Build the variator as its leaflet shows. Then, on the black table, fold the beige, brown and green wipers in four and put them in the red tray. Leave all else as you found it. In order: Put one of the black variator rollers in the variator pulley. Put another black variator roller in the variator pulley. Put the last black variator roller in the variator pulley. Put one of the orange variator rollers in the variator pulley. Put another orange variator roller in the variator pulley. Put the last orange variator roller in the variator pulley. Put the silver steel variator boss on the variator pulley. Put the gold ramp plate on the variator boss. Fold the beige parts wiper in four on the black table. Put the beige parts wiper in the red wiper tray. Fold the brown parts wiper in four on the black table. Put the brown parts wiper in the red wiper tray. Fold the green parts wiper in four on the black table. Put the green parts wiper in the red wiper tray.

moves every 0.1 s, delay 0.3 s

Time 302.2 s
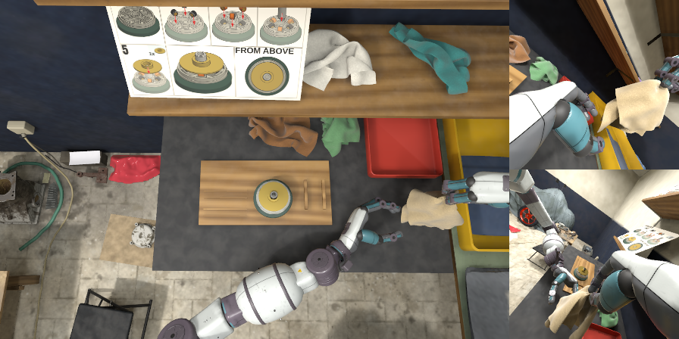C575 R626711291480598503403479514000t520553651i530569654m506569653e714720209 L608762283599508507507500400048t521477653i530408655m506408655e456770198

L501495500
L501498500i500502500m500501500
L500499499t500499500
Lt500495500i500505499m500502500
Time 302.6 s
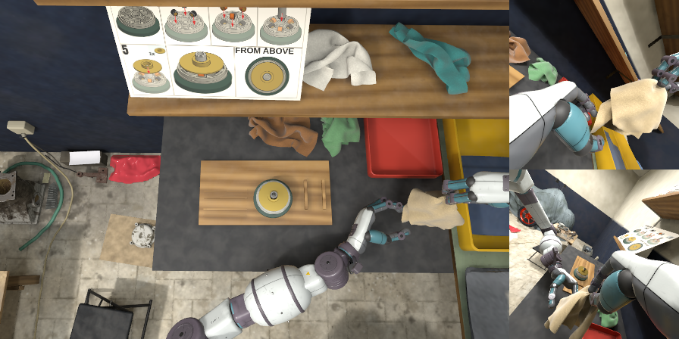C575 R626711291480598503403479514000t520553651i530569654m506569653e714720209 L611759283599508511511500401044t521474653i530410655m506409654e462775198

L500500499t500498500i500501500m500502500
Lt500497500i500502500
Lt500500501
Lt500501500
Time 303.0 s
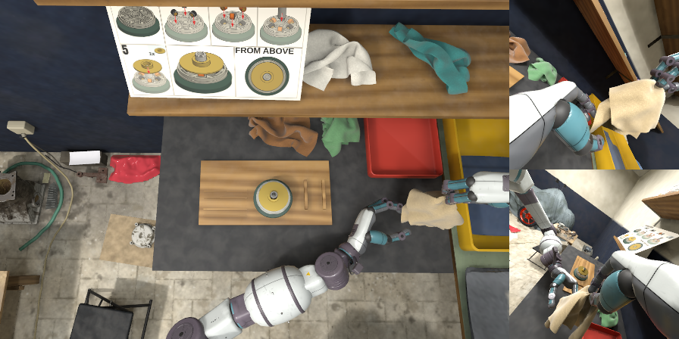C575 R626711291480598503403479514000t520553651i530569654m506569653e714720209 L611759283599508511511500401039t521472653i530414654m506410654e461774198

Lt500495499i500504499m500502499
Lt500498500i500500499m500501500
Lt500496500i500502500m500504500
Lm500504501
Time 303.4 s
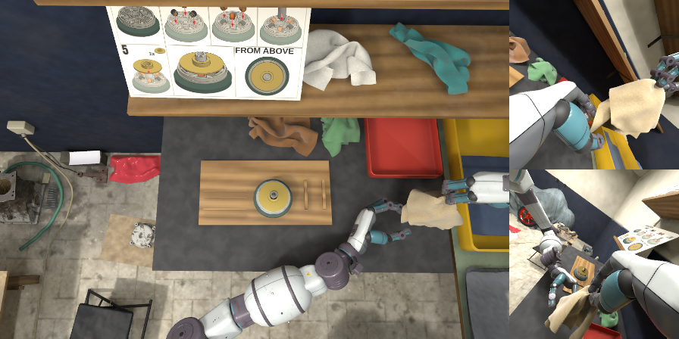C575 R626711291480598503403479514000t520553651i530569654m506569653e714720209 L611759283599508511511500401038t521472653i530414655m506411654e462774198

Li500499500m499500500
Lt500493498i500503499m500501499
Lt500498500i500503500m500503500
Lt500499500i500501500m500501500
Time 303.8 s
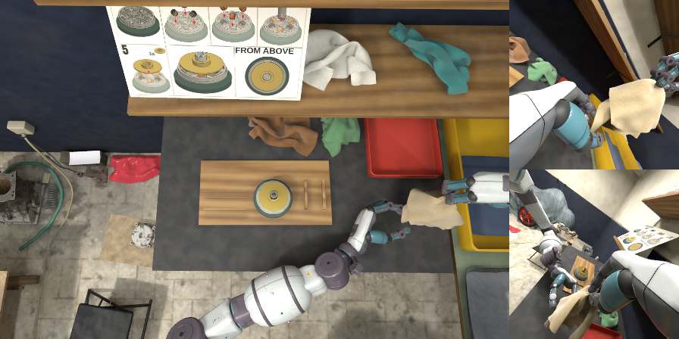C575 R626711291480598503403479514000t520553651i530569654m506569653e714720209 L611759283599508511511500401031t522468653i530417655m506415655e462774198

Lt501494499i500504500m500503500
Lt500501500i500500501m500501500
Lt500499500i500501500m500501500
Lt500495499i500504499m500503499
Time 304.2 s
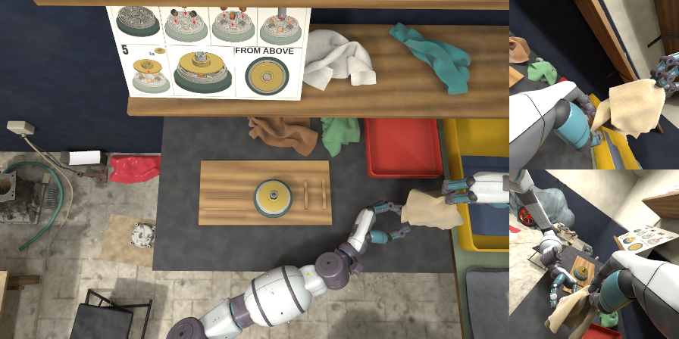C575 R626711291480598503403479514000t520553651i530569654m506569653e714720209 L611759283599508511511500401027t521465653i530418654m506417654e462774198

Lt500500501i500503500m500502500
Lt500501500i500501500m500501500
Lt500496499i500504499m500502500
Lt500501500i500499500m500502500
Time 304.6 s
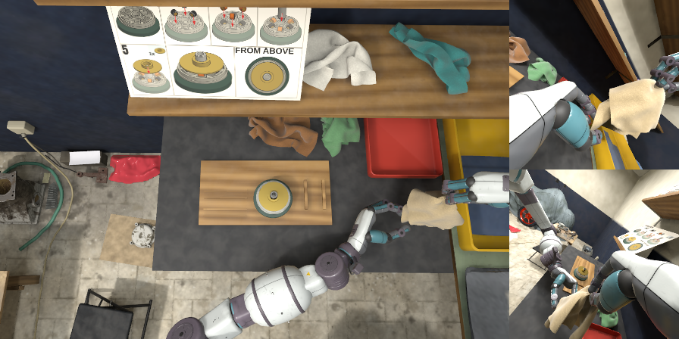C575 R626711291480598503403479514000t520553651i530569654m506569653e714720209 L611759283599508511511500401018t522460652i530422654m506420654e462774198

Lt500498501i500502501m500504501
Lt500503501i500498501m500499501
Lt500494499i500504499m500501499
Lt500499500i500501500m500502500
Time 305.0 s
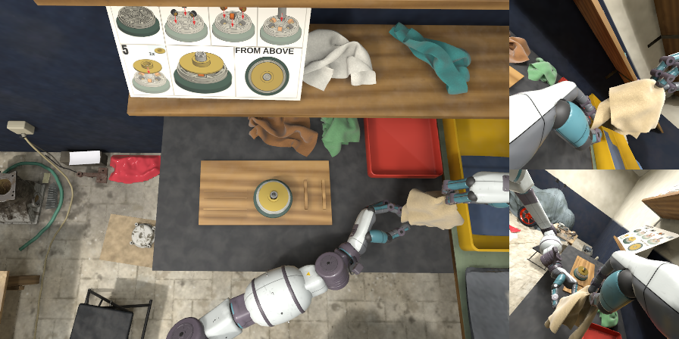C575 R626711291480598503403479514000t520553651i530569654m506569653e714720209 L611759283599508511511500401017t522460652i530423654m506421654e462774198

Lt500501500m500501500
Lt500497500i500502500m500502500
Lt500501501i500501500m500501500
Lt500501500
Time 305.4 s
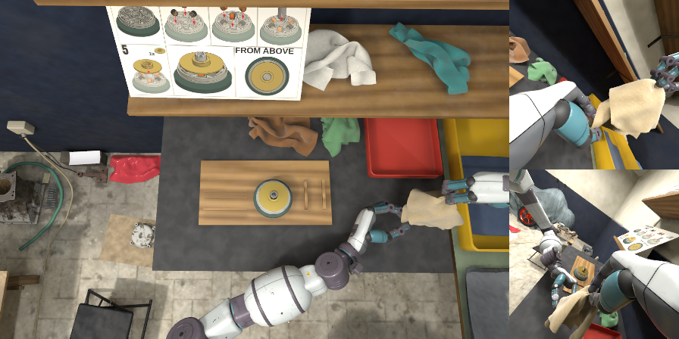C575 R626711291480598503403479514000t520553651i530569654m506569653e714720209 L611759283599508511511500401014t522458653i530425654m506423654e462774198

Lt500494498i500505498m500503499
Lt500499500i500501500m500501500
hold
Lt500497500i500502500m500501500
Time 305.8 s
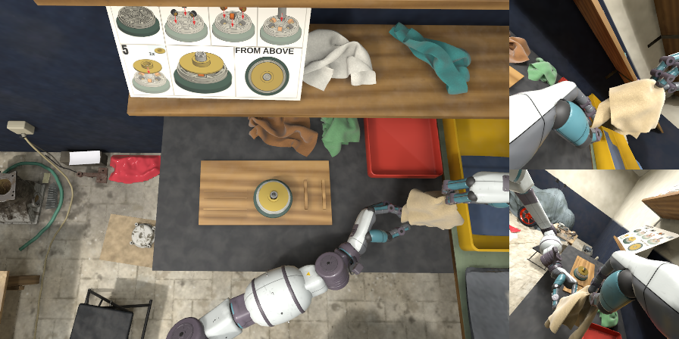C575 R626711291480598503403479514000t520553651i530569654m506569653e714720209 L611759283599508511511500401014t522459653i530426654m506424654e462774198

Lt501489497i500507498m500504499
hold
Lt499502501i500499501m500502500
Lt500503501i500498501m500499501
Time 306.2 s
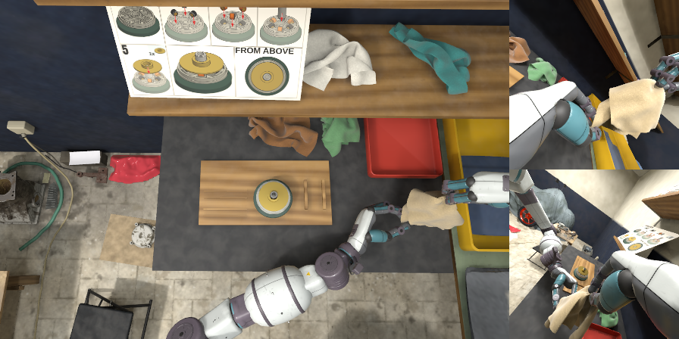C575 R626711291480598503403479514000t520553651i530569654m506569653e714720209 L611759283599508511511500401007t522455653i530429654m506426654e462774198

Lt501496499i500503499m500501500
Lt501488496i500508497m500504498
Lt502484494i499510496m500506497
Lt501486495i499510496
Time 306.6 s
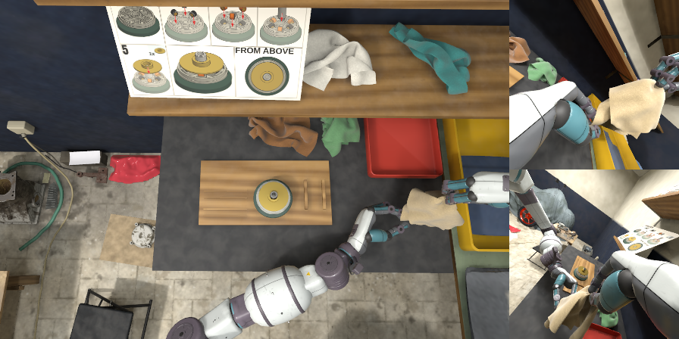C575 R626711291480598503403479514000t520553651i530569654m506569653e714720209 L611759283599508511511500401003t522453652i530430654m506428654e462774198

hold
Lt502487495
hold
Lt502487495i500511496
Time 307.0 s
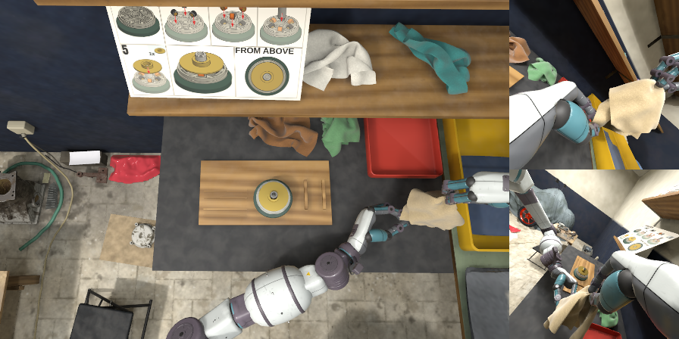C575 R626711291480598503403479514000t520553651i530569654m506569653e714720209 L611759283599508511511500401000t521448651i529432653m506433652e462774198

hold
hold
hold
hold
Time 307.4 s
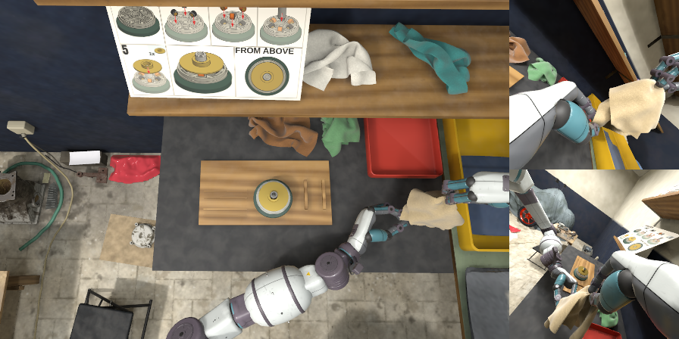C575 R626711291480598503403479514000t520553651i530569654m506569653e714720209 L611759283599508511511500401000t521448651i530432653m506433652e462774198

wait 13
R504505499499502500500 L499494500500499503500
R509510499497505500500 L497488500500499507500
R516517498496508501500 L496479500501498512500
R520521497495511501500e517507479 L495476499501497516500e484460537
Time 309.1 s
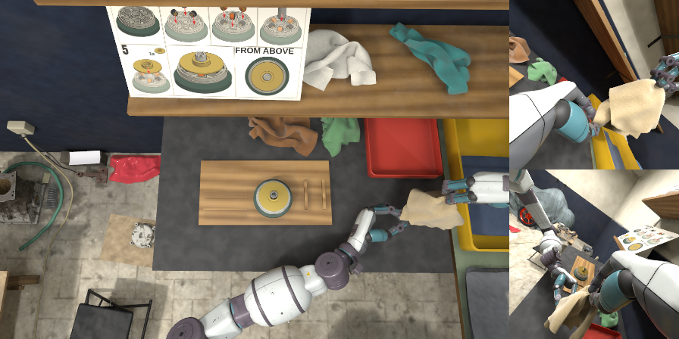C575 R626711291480598503403479514000t520553651i530569654m506569653e714720209 L611759283599508511511500401000t521448651i530432653m506433652e462774198

R520525496494512501500e518507477 L495473499500497517500e487457539
R519524496494513500500t503514495m500497499 L494473499500497518500e492459537
R516523497494513500500t503503498i500498498m500504500 L494472499500497518500e498463534
R515524498493513501500t502483502i500514501m500515502 L494473498501497518500t502487495e502466533
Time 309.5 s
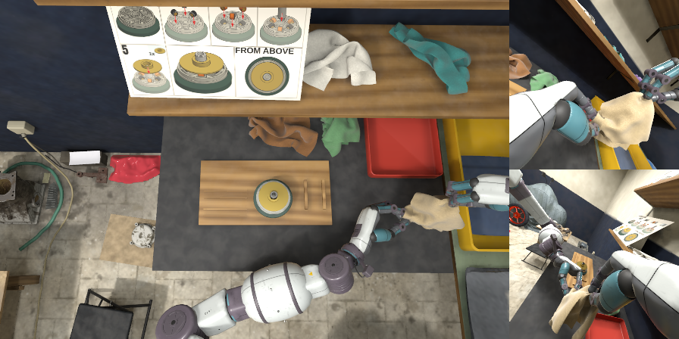C575 R632719290479598500406480527000t520553651i530569654m506569653e719723203 L609752283596525515515503401000t521448651i530432653m506433652e457764208

R514525497492512502500t502472503i500520501m500521502 L495473498502497517500e505469531
R514527497491513504500t500469502i500520501m500516501 L496475498503498517500e508472529
R513525497490513504500i500516500m500514500 L496473497503498516500e510474527
R511524496489513505500 L496474496503498516500e512475526
